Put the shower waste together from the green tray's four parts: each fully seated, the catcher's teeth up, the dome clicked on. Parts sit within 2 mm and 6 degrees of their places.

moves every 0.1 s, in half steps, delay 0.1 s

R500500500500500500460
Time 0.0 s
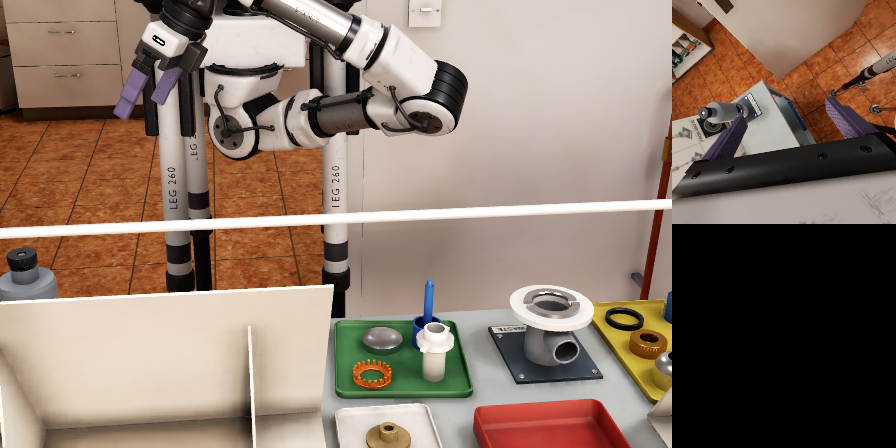C524 R436586542450587501522511597110e540585551

R512504496501492502460
R532510489501480502460
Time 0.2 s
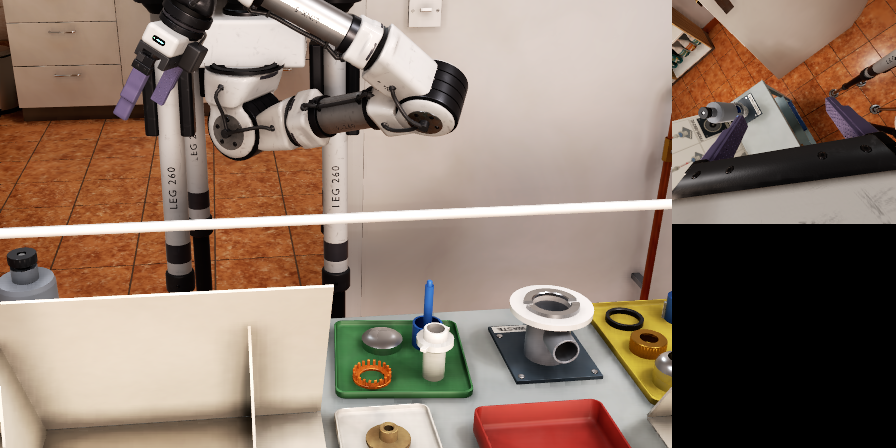C524 R436586542450587501522511597109e540585551

R549514484503470503460
R556514480502466506460
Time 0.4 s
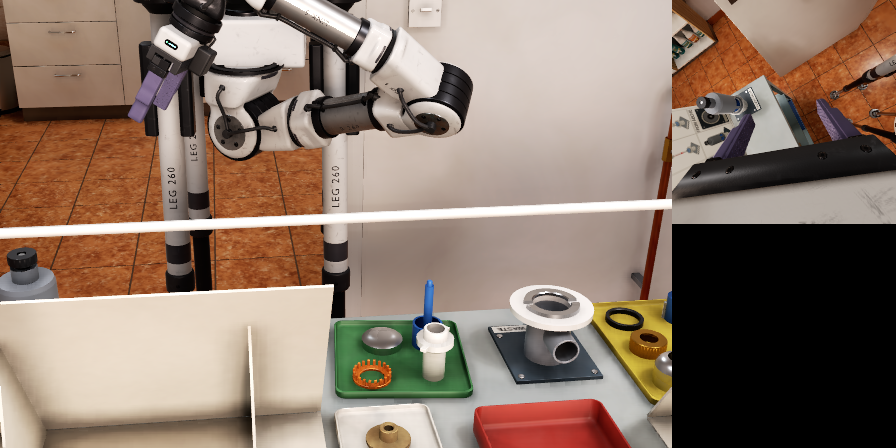C524 R442588540449586496509511599073e545588558

R558516479501466504467
R558516479501464504500
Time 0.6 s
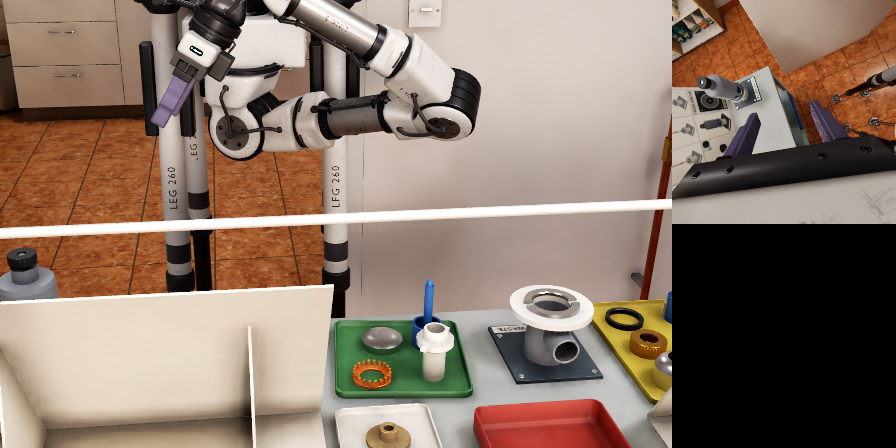C524 R447589538448585491499510599066e547590561

R558518479501464504500
R559518481501464504500
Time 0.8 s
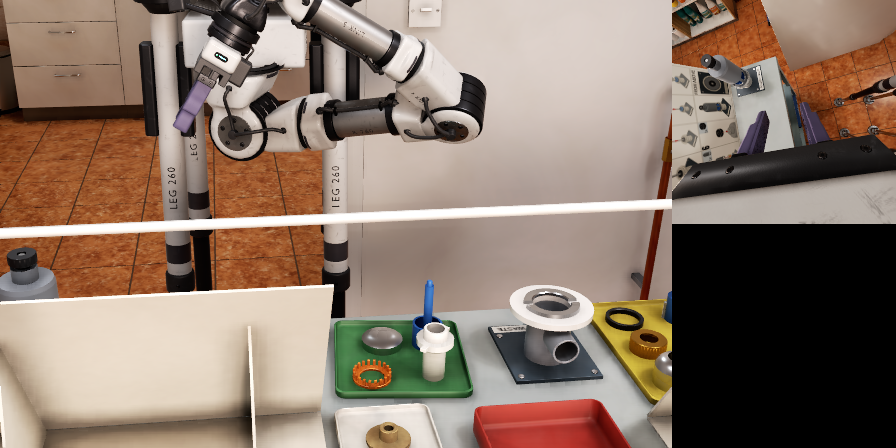C524 R453591536448584484486510599040e551594568

R559516481501466504500
R557516482501466504500
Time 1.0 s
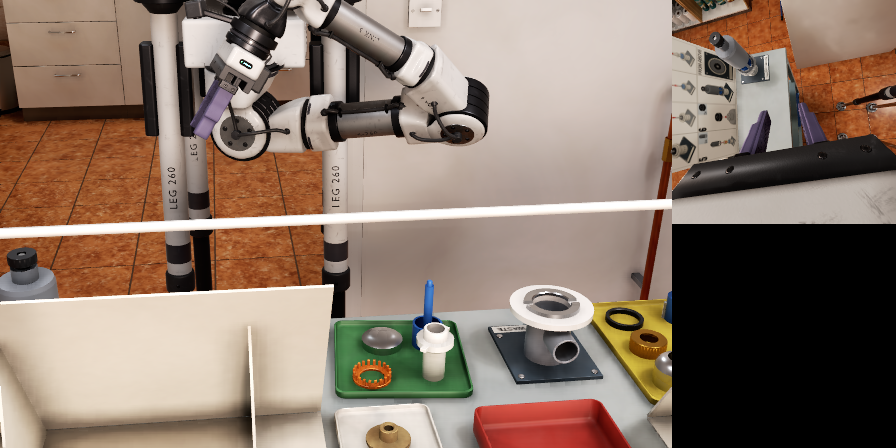C524 R459593534449583478473509596040e554597575

R558518479501464504500
R558518479499464506500
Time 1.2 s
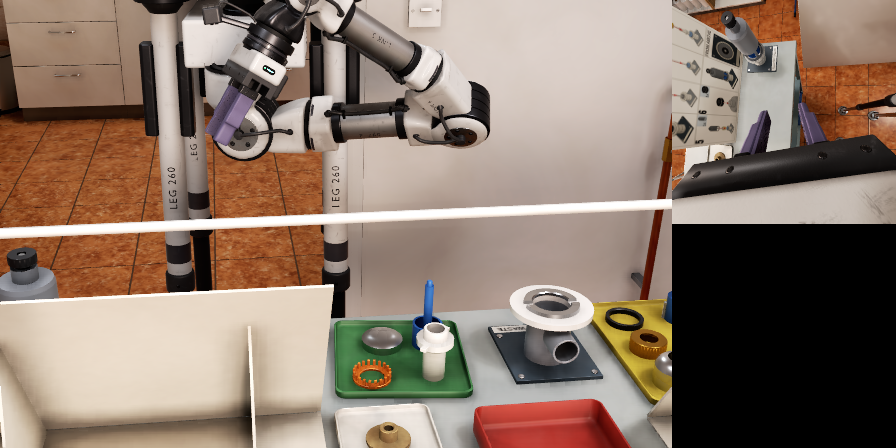C524 R465595532451582472461508592040e556600582

R559518481499464506500
R559518481498464504500
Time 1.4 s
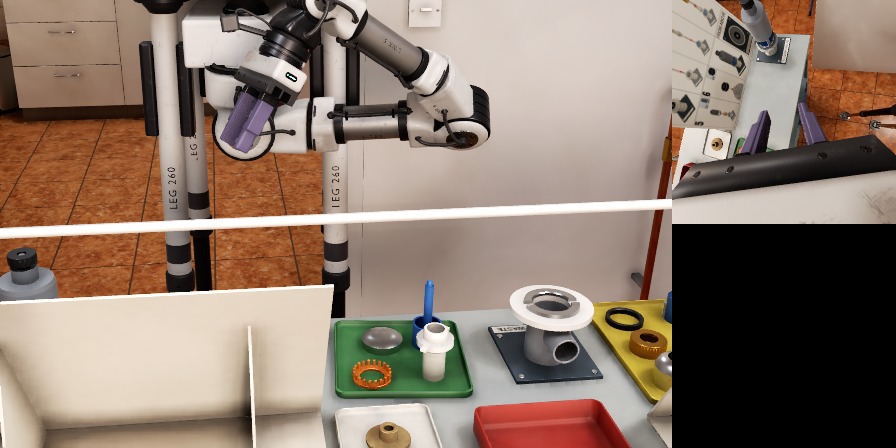C524 R472597530453581465449507586040e557604589

R559518481498464504500
R559518481498464504500
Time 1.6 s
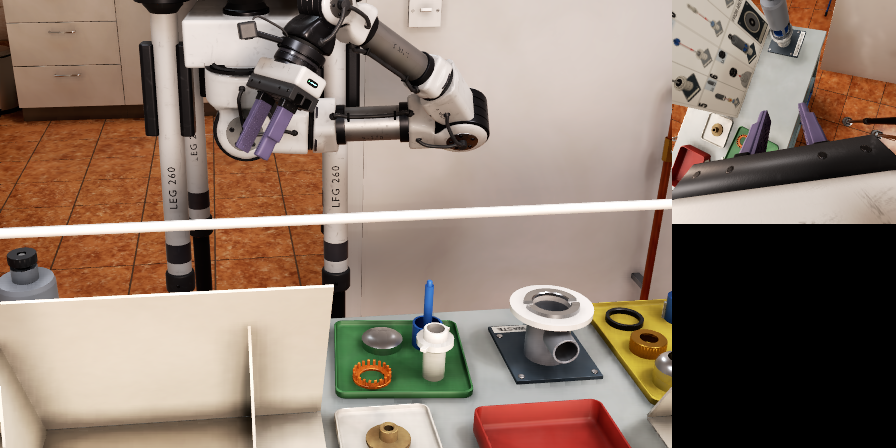C524 R478599528457580459438507578040e558607595

R559518481498464504500
R560520482498466504500
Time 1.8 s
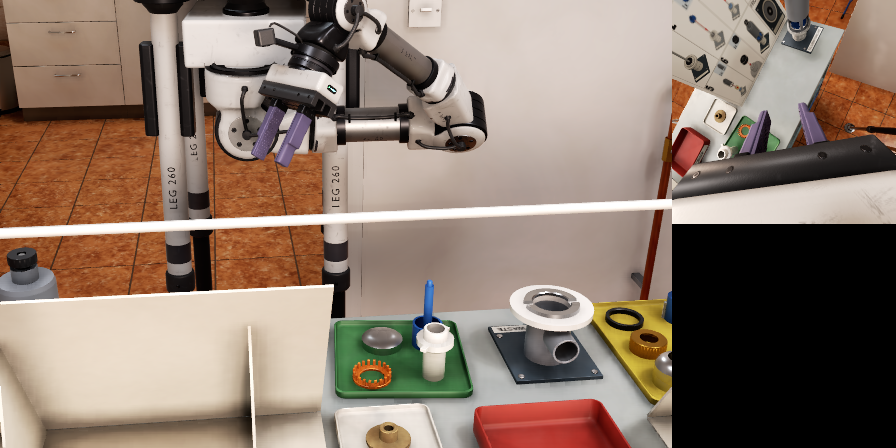C524 R486601526462579452426506567040e558611604

R560520482498466504500
R559520481497464503500
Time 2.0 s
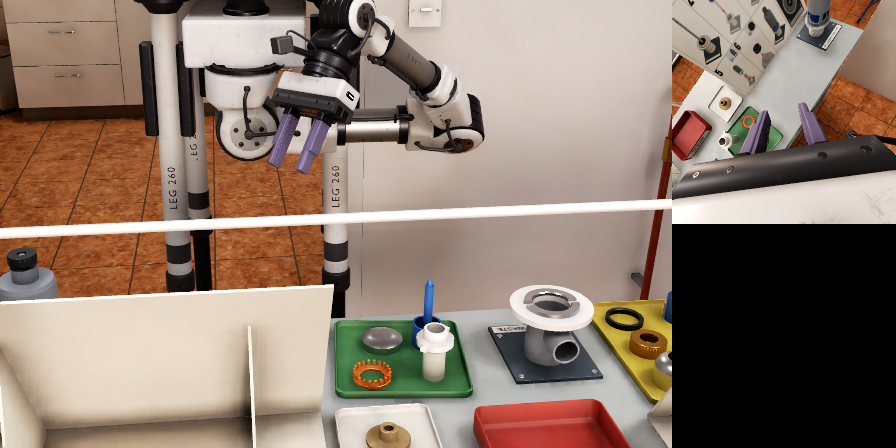C524 R492603524467578447418505557040e558613609

R559520481497464503500
R559520483495464504500
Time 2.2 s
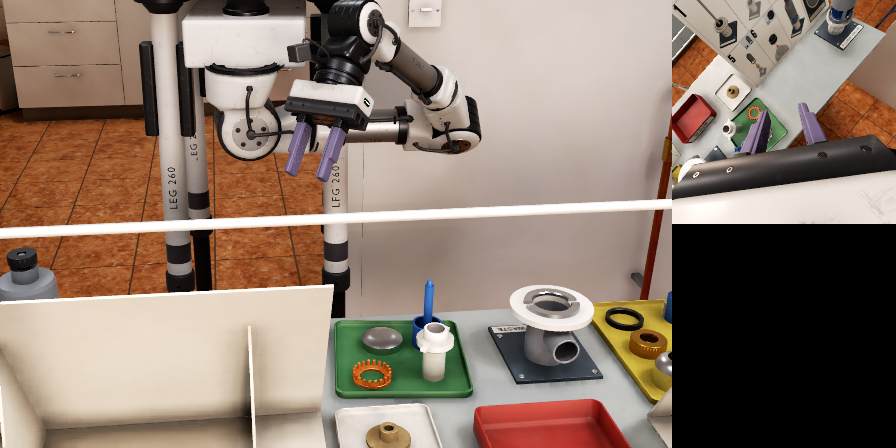C524 R499605522474577442411504546040e557615613

R559520483495464504500
R557522482495464504500
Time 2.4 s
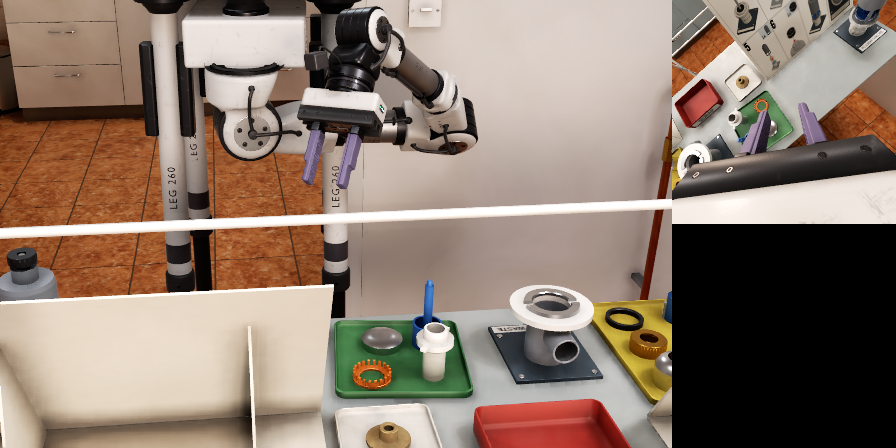C524 R505608520480576438406503533040e556617617

R557522482496464501500
R559524483496464501500
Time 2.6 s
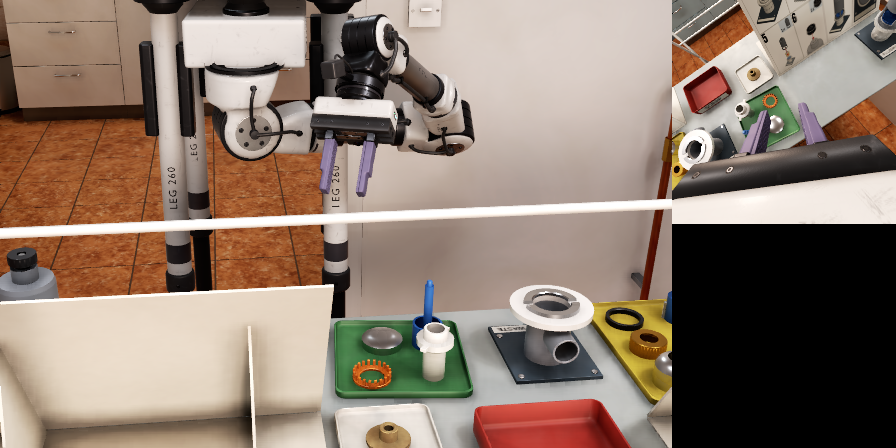C524 R509610518486575435403503524040e556617619

R559524483496466501500
R559524483494466502500
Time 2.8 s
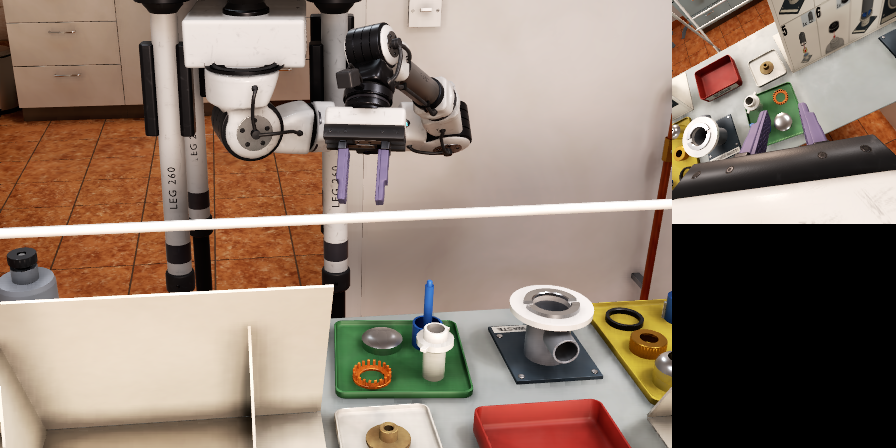C524 R517613516496573432400502508040e555619623

R556526483494464502500
R554530484496464501500
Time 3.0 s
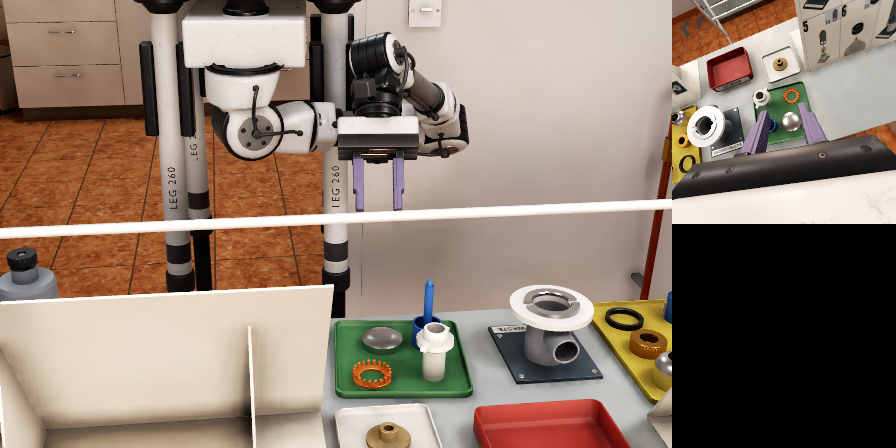C524 R523616515505572431400501495040e554620624

R553532486496464501500
R551534487496464501500
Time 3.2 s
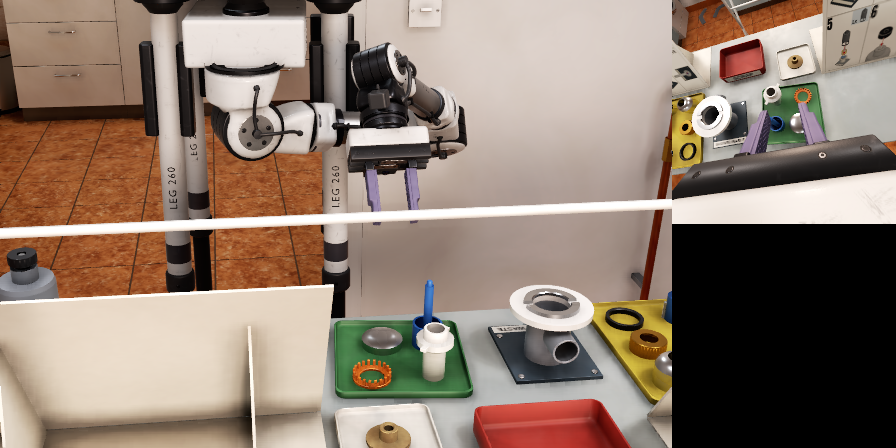C524 R529619513513571431402501482040e554621625

R542536489494468499500
R531538493496472498500
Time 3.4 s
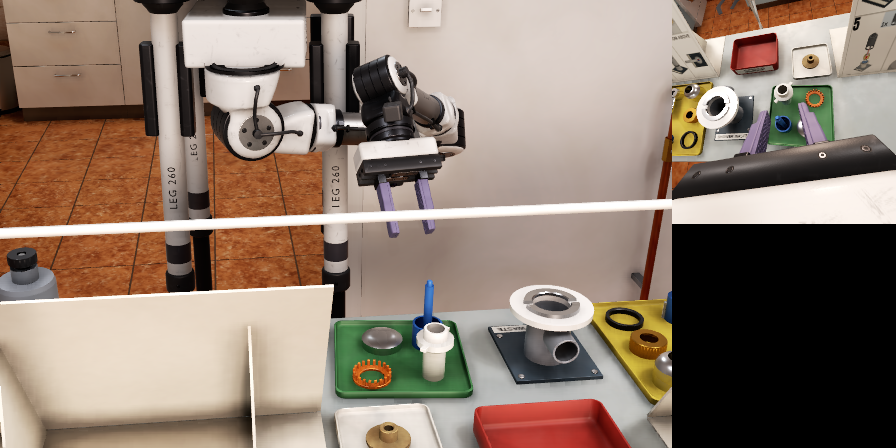C524 R533622512520570431404500472040e554622625

R516528497497480500500
R506514498
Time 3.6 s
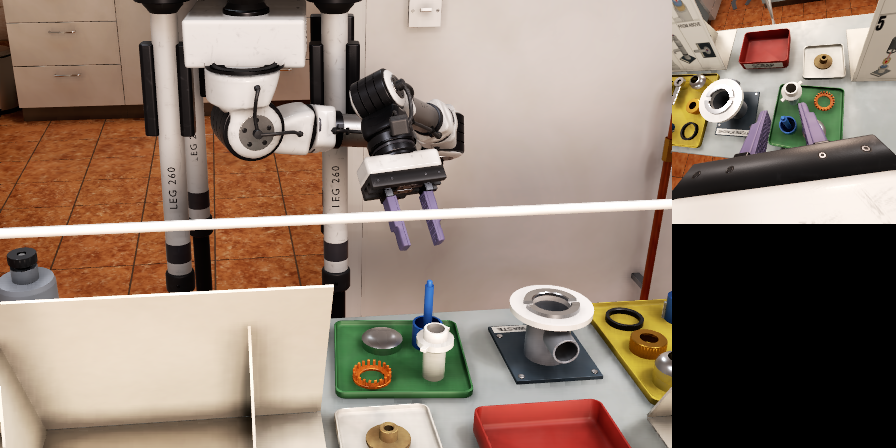C524 R536626511527569433407500462040e553624625

Re500494500
R500500500
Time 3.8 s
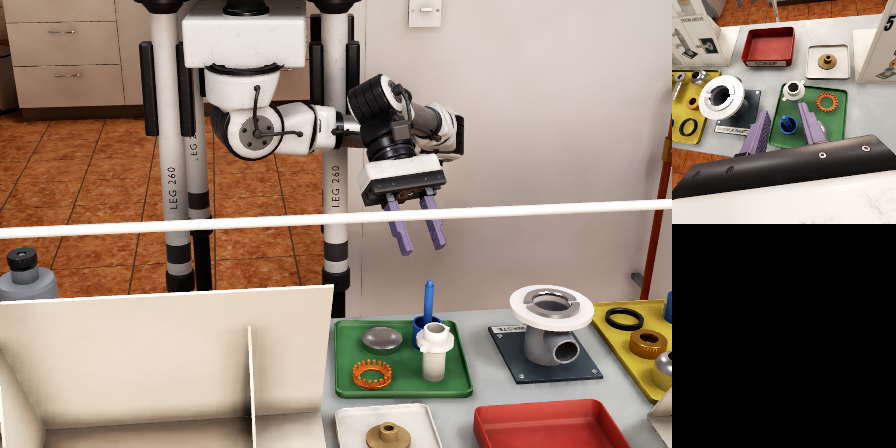C524 R536627511528569433408499462040e553624625

hold
hold
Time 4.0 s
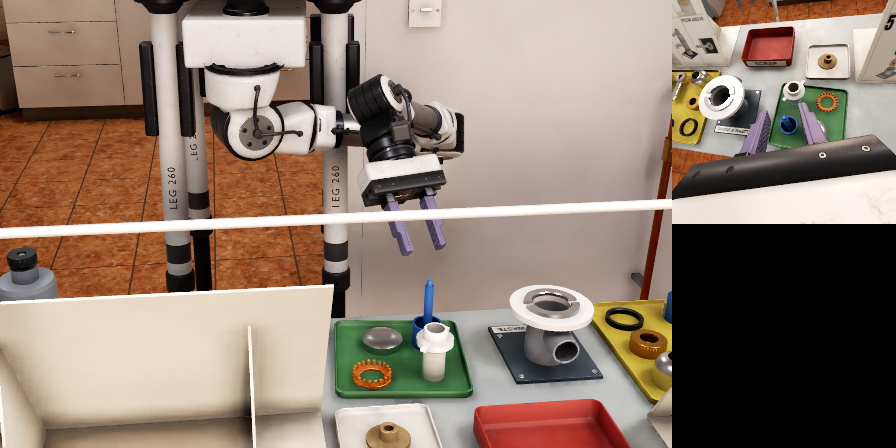C524 R536627511528569433408500462040e553623626

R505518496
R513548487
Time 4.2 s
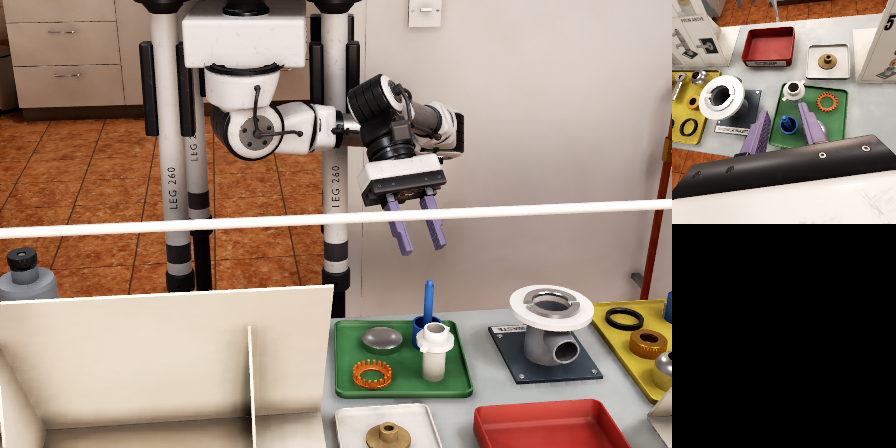C524 R536627511528569433408500462040e553623626

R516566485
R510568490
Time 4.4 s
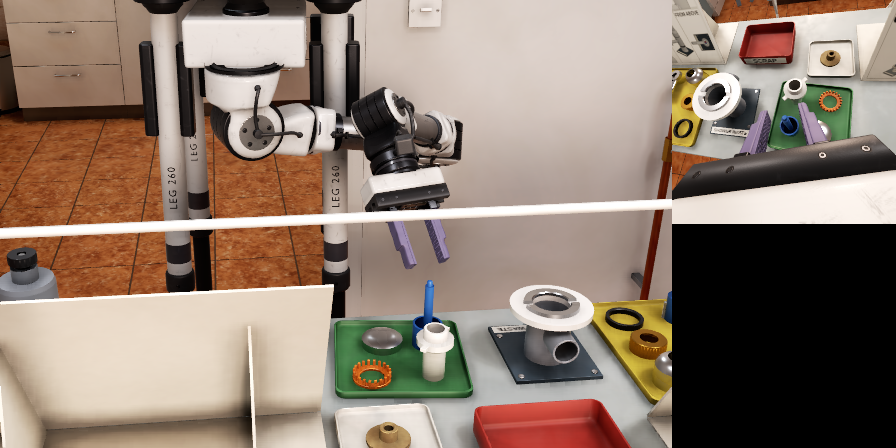C524 R538635509528569433408500462040e552629626

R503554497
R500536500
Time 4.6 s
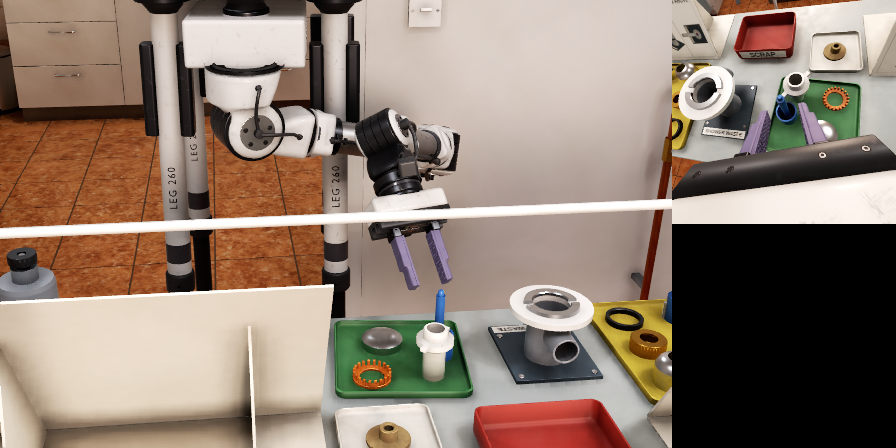C524 R539640509528569433408500462040e551631627

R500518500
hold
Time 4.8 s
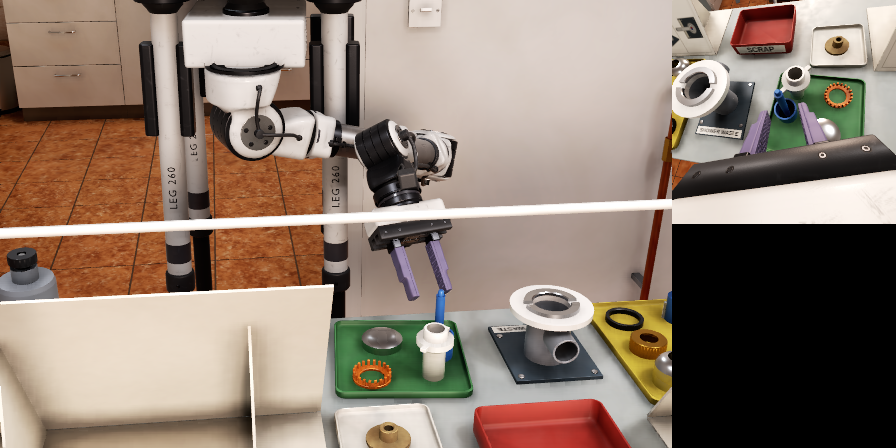C524 R539643509528569433408500462040e550635628

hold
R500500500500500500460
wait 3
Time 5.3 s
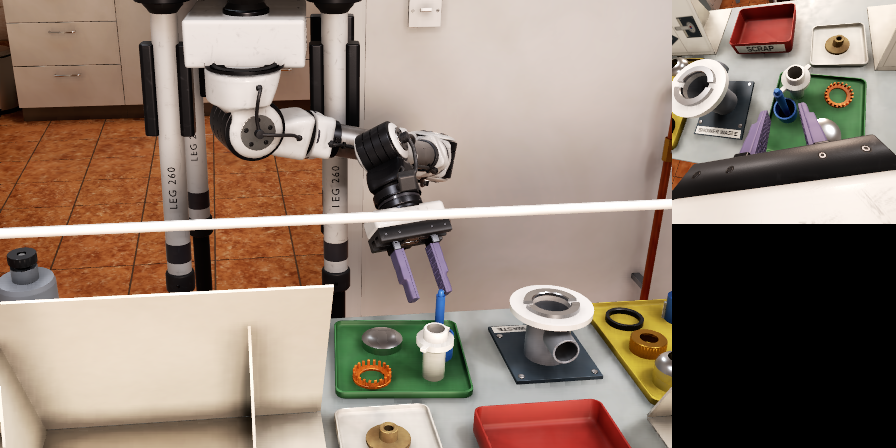C524 R539643509528569433408500462040e550635628

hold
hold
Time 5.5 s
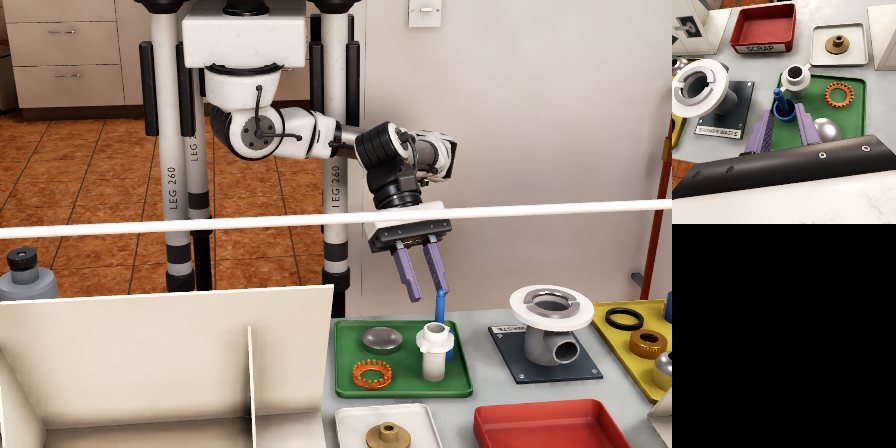C524 R539643509528569433408500462017e550635628

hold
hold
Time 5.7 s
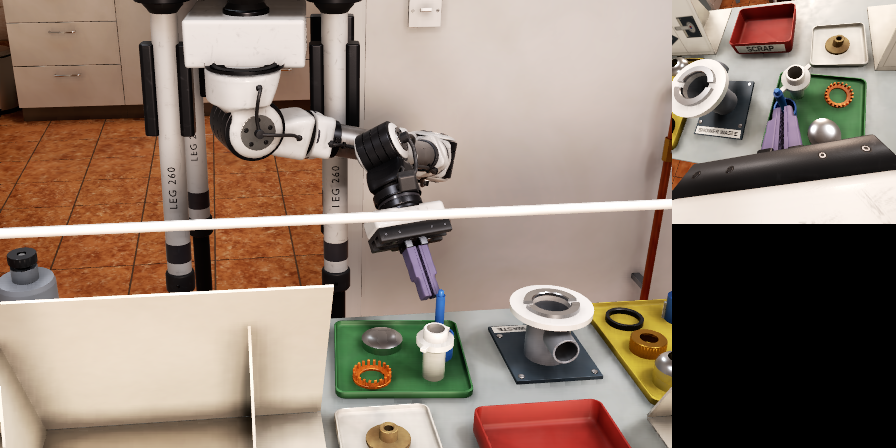C524 R539643509528569433408500462000e550635628

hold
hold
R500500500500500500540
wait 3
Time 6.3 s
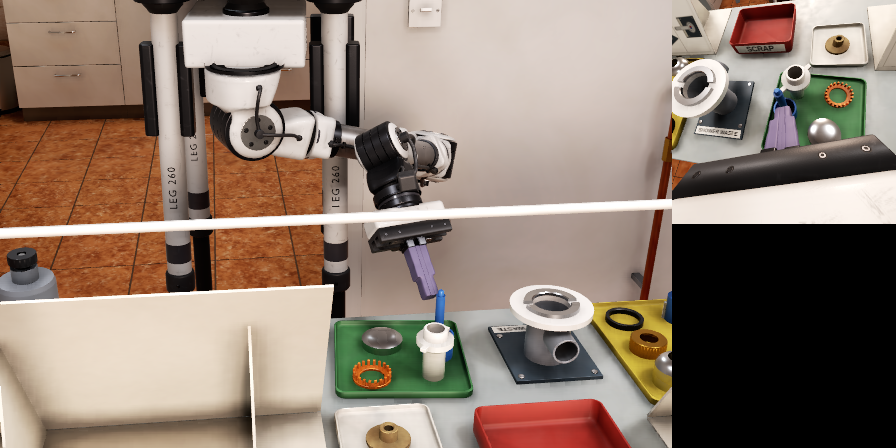C524 R539643509528569433408500462000e550635628

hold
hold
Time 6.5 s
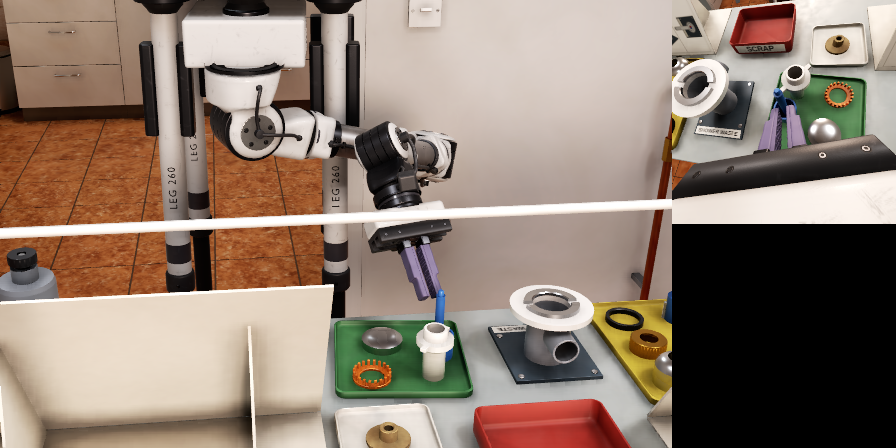C524 R539643509528569433408500462016e550635628

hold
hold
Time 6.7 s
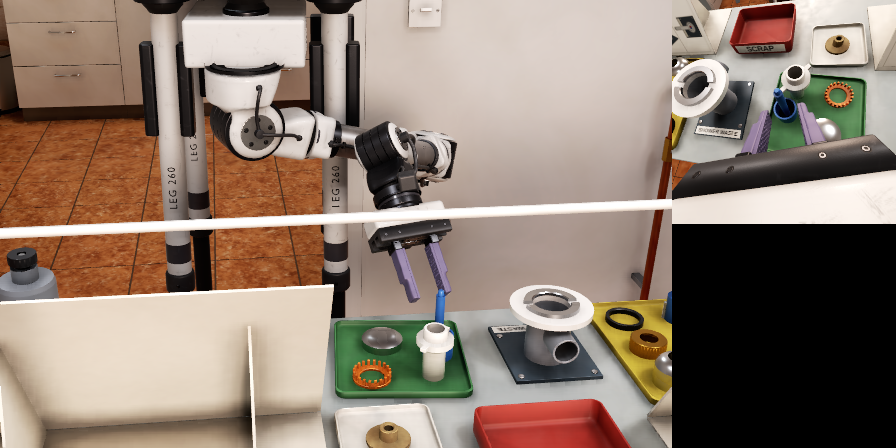C524 R539643509528569433408500462040e550635628

R500500497
R506500488
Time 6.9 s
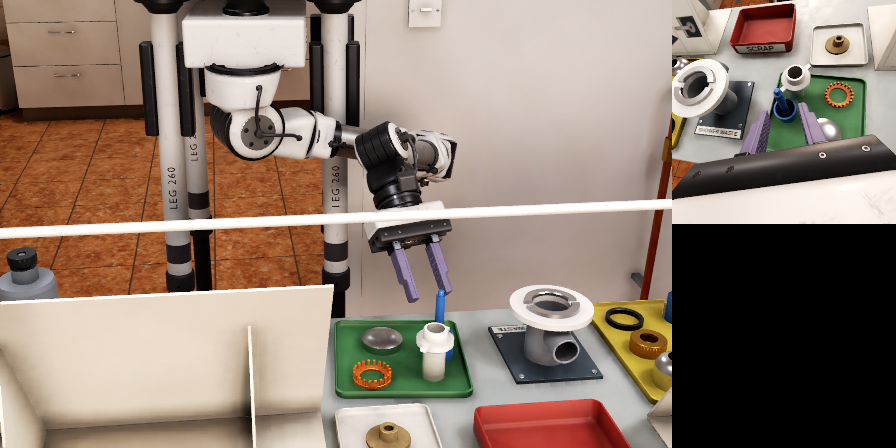C524 R539643509528569433408500462040e550635628

R510500477
R513500472
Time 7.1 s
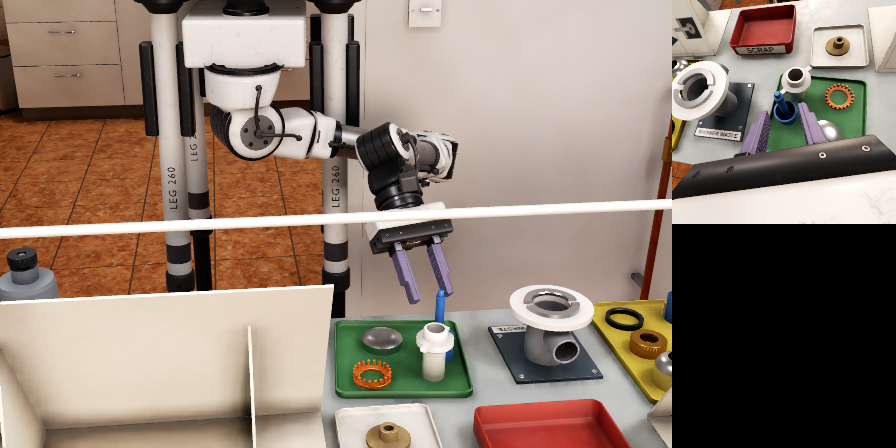C524 R539643507528569433408500462040e550635627

R511500473
R509500482
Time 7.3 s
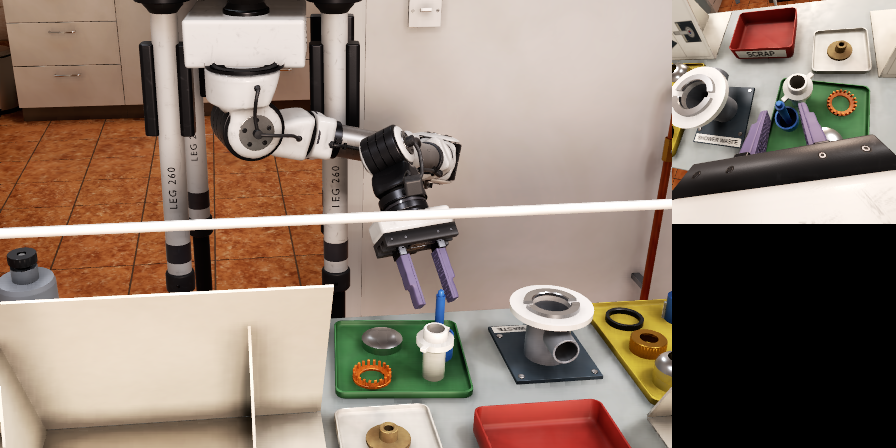C524 R541644503528569433408500462040e552634623

R504500489
hold
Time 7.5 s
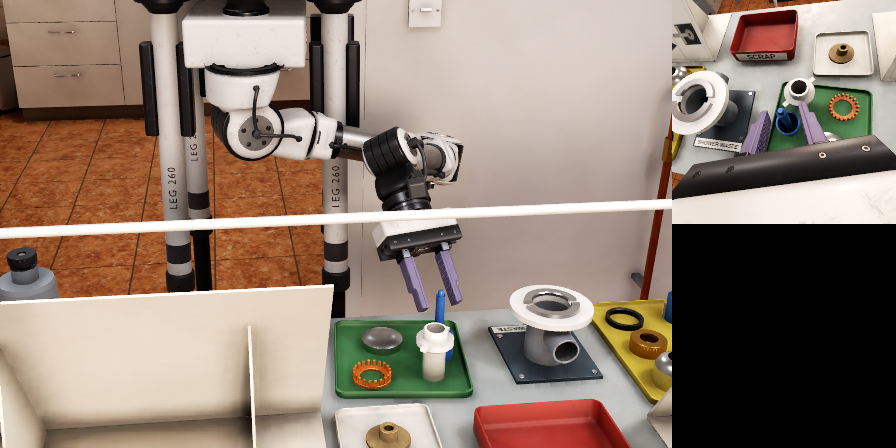C524 R541644502528569433408500462040e552634622

hold
R500500500500500500460
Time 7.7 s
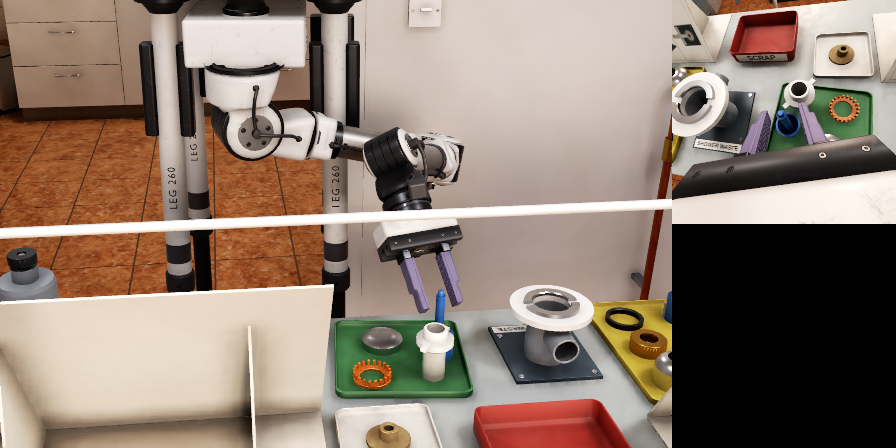C524 R541644502528569433408500462040e552634621

hold
hold
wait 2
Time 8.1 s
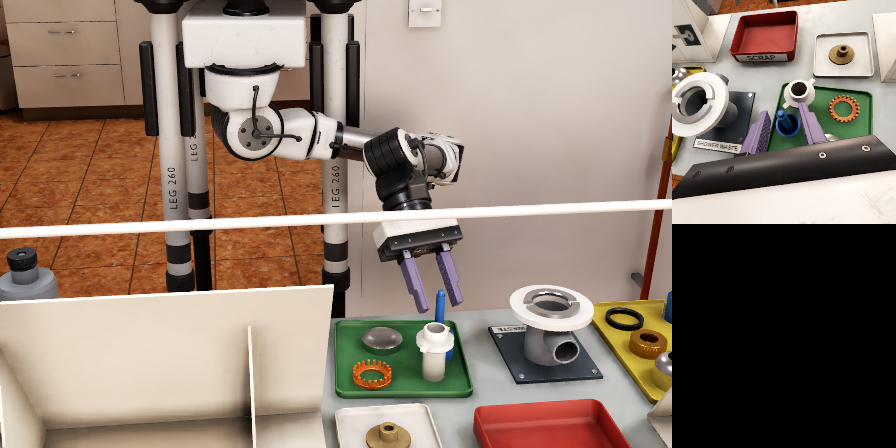C524 R542644502528569433408500462035e552634621

hold
hold
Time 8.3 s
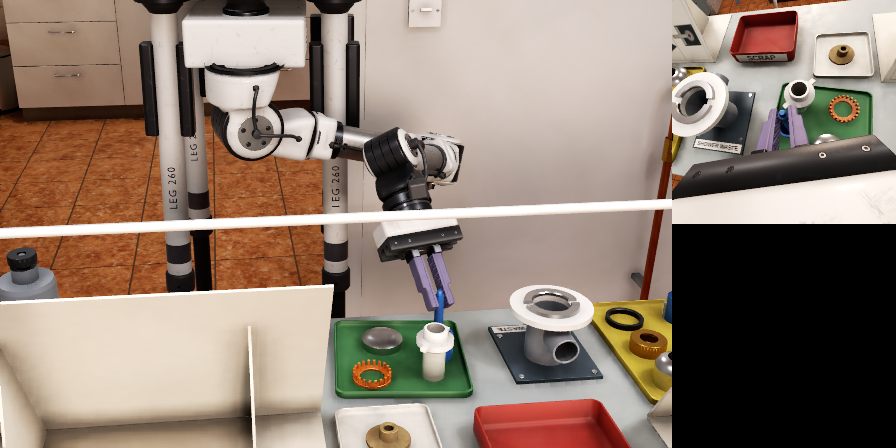C524 R542644502528569433408500462011e552634621

hold
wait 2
R501496507
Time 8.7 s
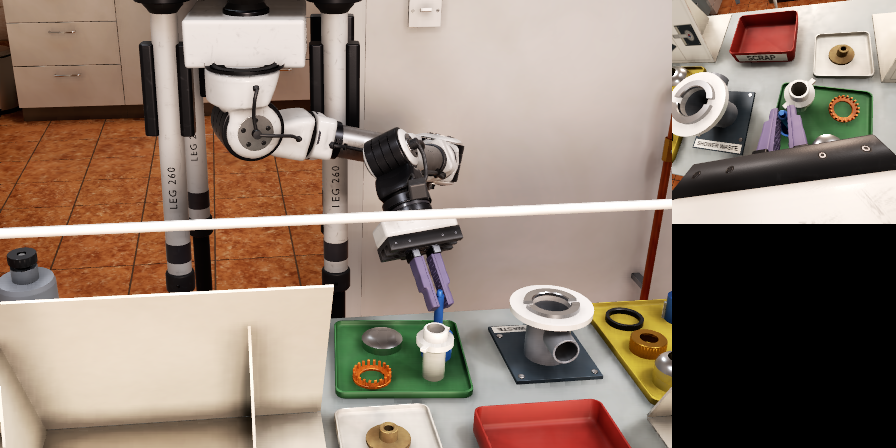C524 R541644502528569433408500462011e552634621

R499488514
R495478517
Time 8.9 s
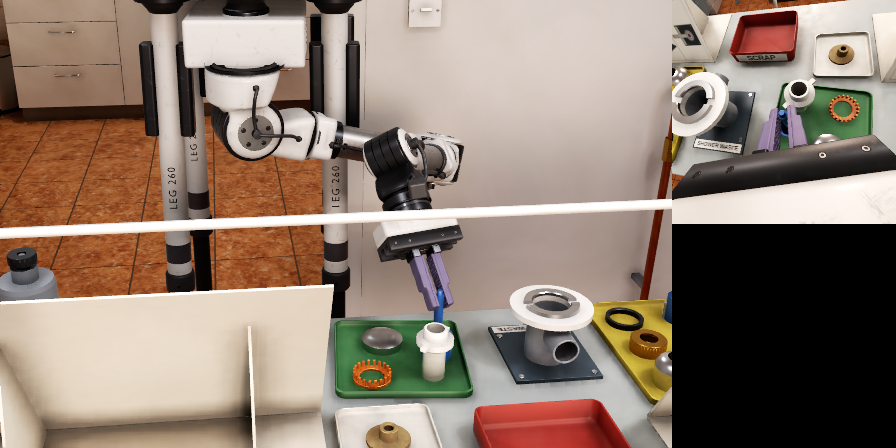C524 R542643502528569433408500462011e552634622

R496468514500498500500
R499446508500488500500
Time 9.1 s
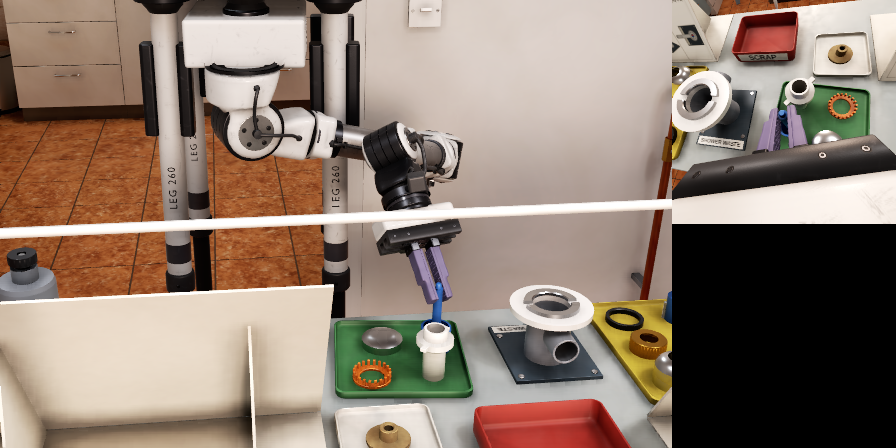C524 R541641504528569433408500462011e552633623

R507424502500480500500
R530414499500472500500
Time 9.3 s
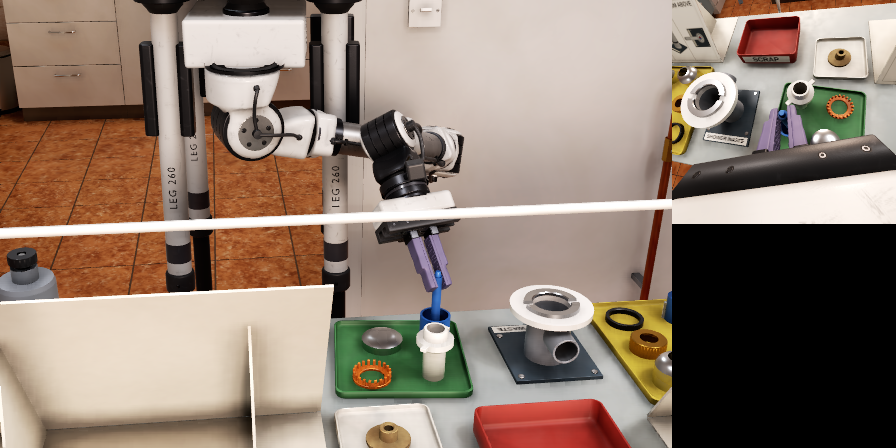C524 R541636505530569434409500458011e553630622

R556418496500468500500
R582438493500468500500
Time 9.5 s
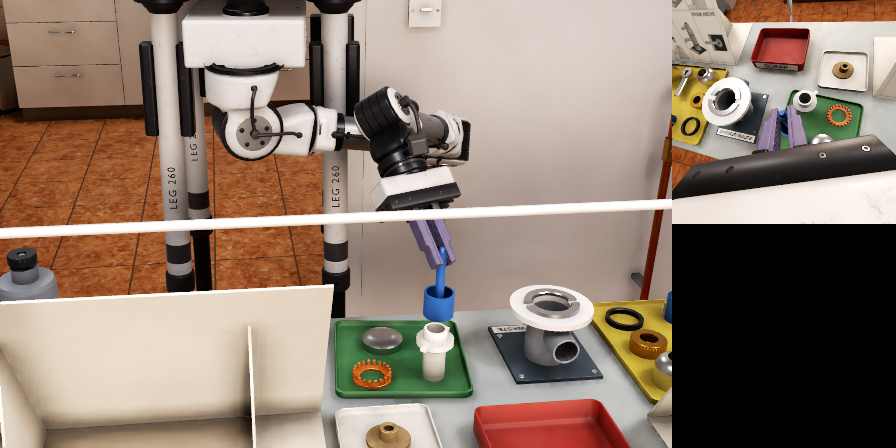C524 R544627505536569437414500450011e555622618

R602460492500468500500
R612478492499466498500e503468487
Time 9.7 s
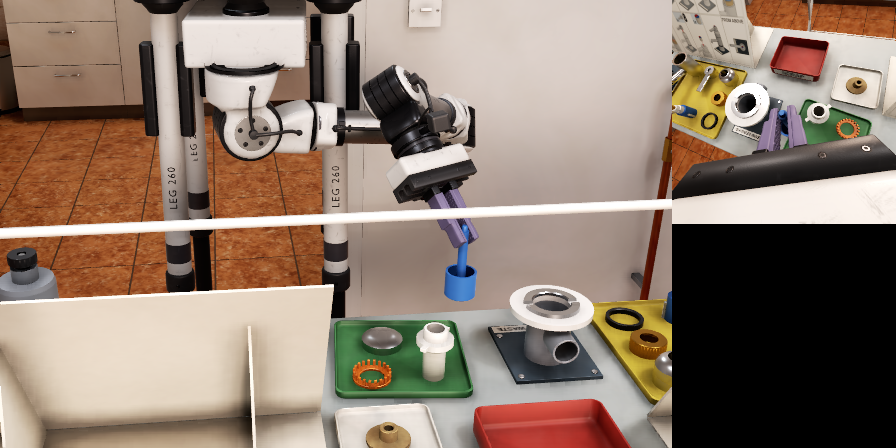C524 R552620505543569442420499440011e557616615

R612488492500466497500
R599498492500470497500
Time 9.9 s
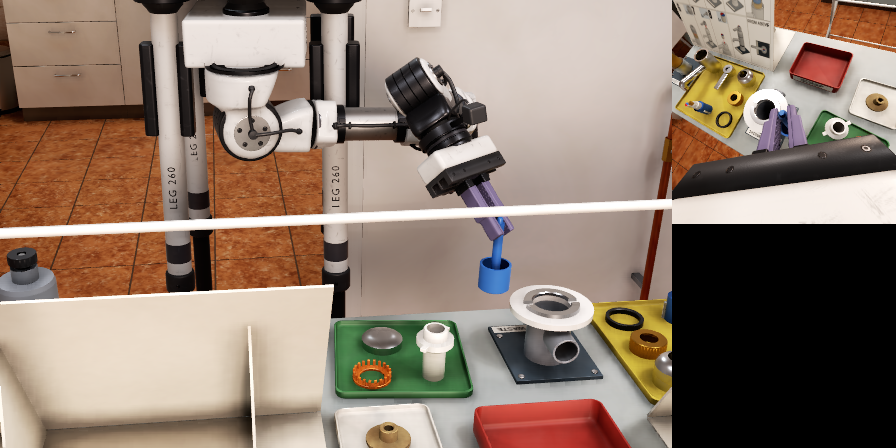C524 R566617504552569449430499428011e557612613

R580504494499476498500
R547502498499486498500
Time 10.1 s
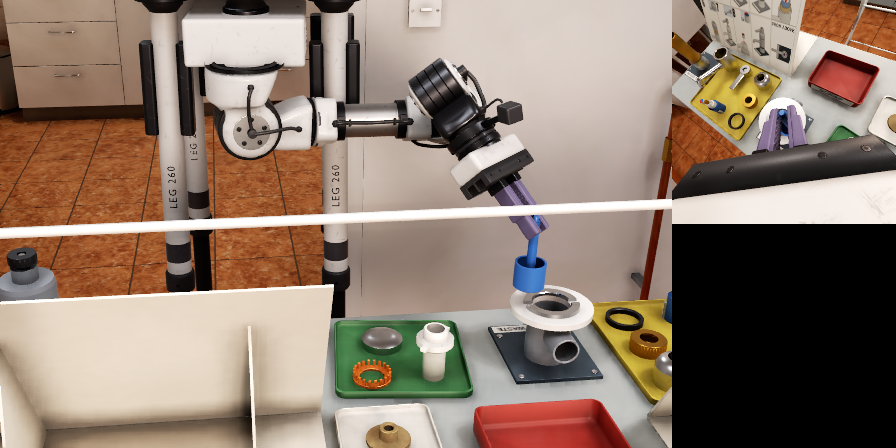C524 R574617503556569454436500423011e557611611

hold
hold
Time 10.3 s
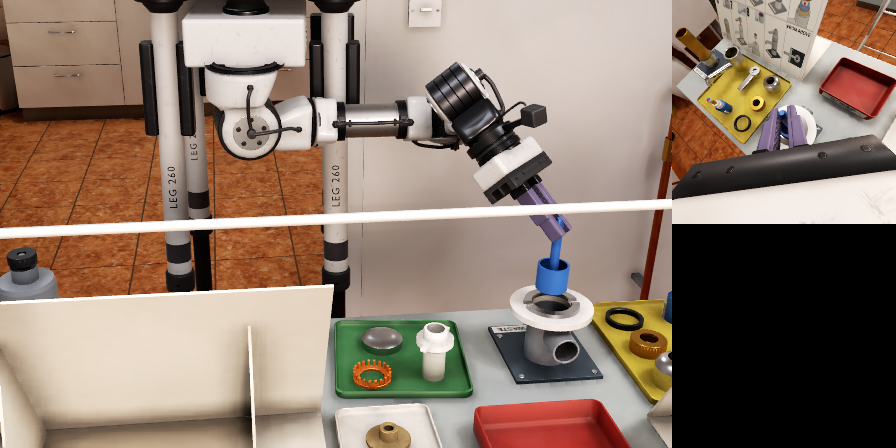C524 R580617503559569457441500419011e558611610

hold
R500530500501500502500
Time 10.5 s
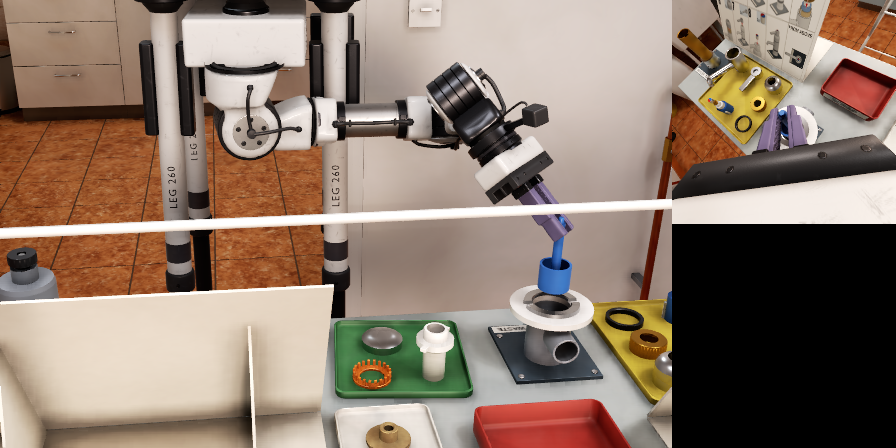C524 R580617503559568457441500419011e558611610

R500560500
R500578500
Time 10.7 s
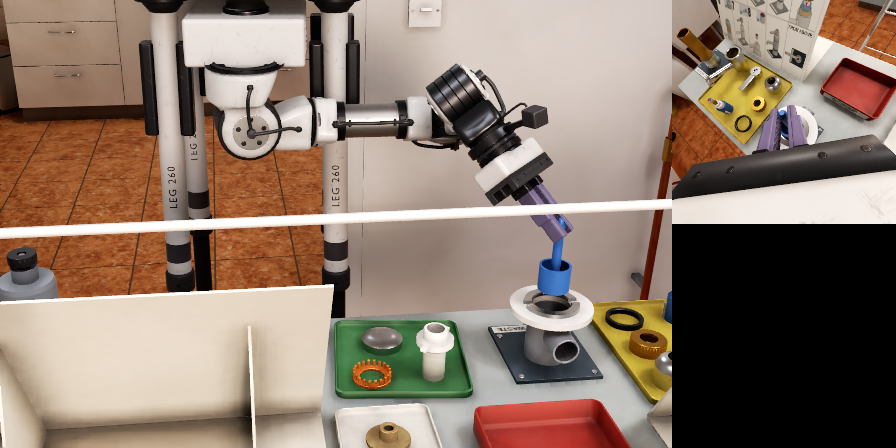C524 R580619503559569457441500419011e558612611

R500578500
R500568500
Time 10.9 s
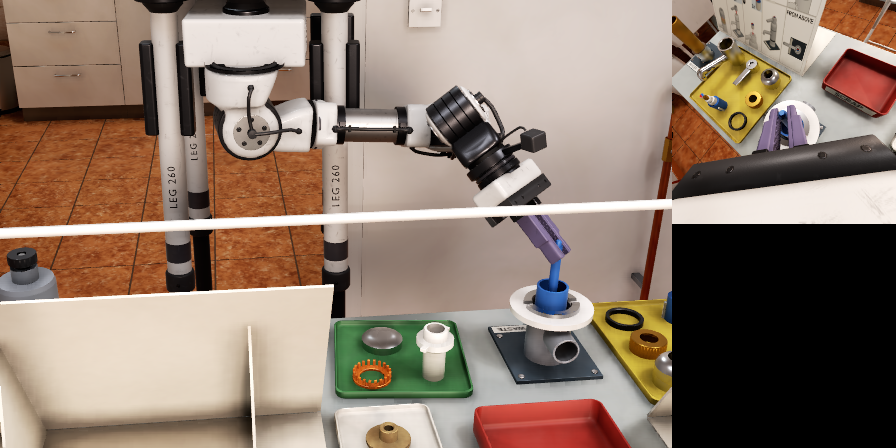C524 R580627503559569458441500419011e557616612

R500554500
R498538501
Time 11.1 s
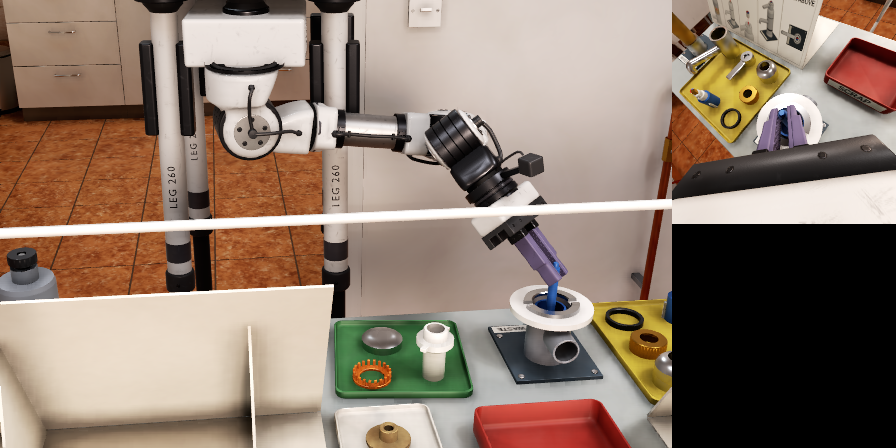C524 R580635503559569457441500419011e557621613

R498526501
R500518500
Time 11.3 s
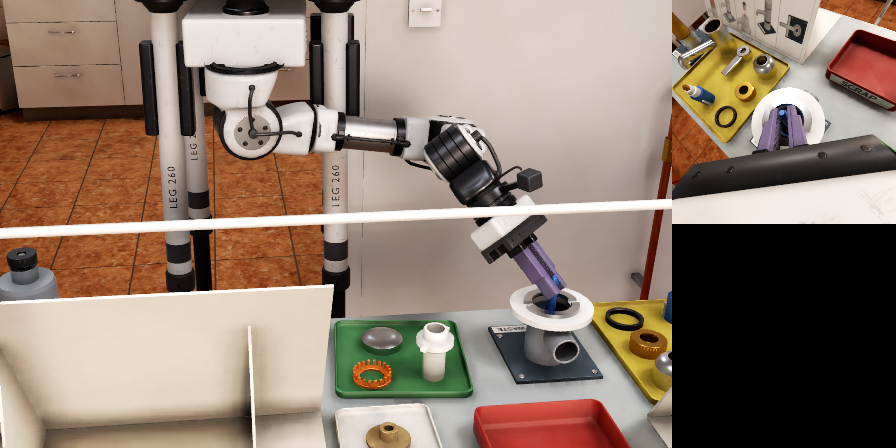C524 R580640503559569458441500419011e556624614

R500514500
hold
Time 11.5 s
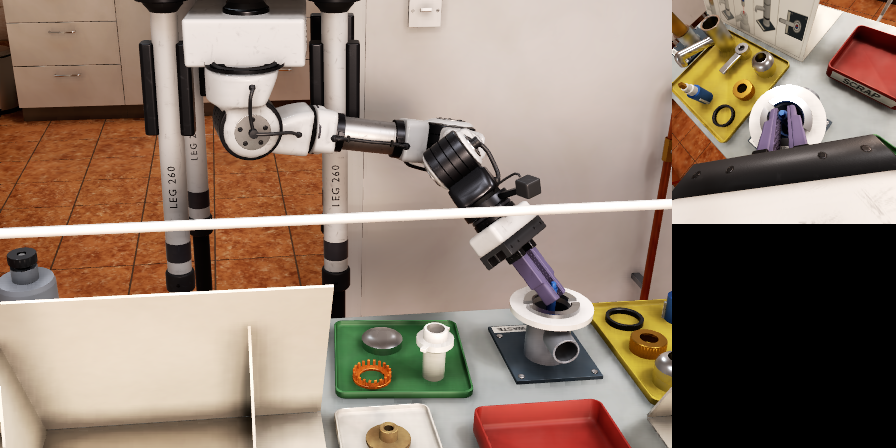C524 R580641503559569457441500419011e556624614

hold
R500502500501500502512
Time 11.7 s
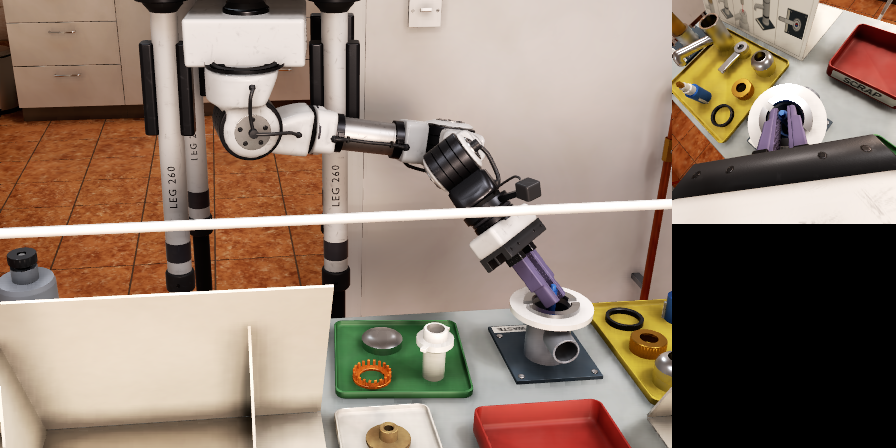C524 R580642503559569457441500419011e556625614

hold
hold
R500502500500500500500
